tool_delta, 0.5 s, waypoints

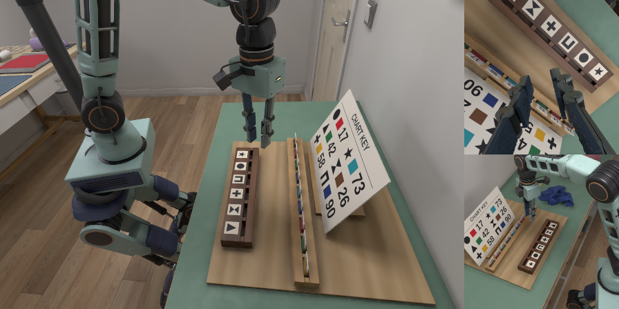R 29 371 480, 0 100 0, -76 0 64, 28. Camera 592, -6 66 75, 100 9 0

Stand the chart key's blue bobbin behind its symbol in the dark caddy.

R404435621502500434500
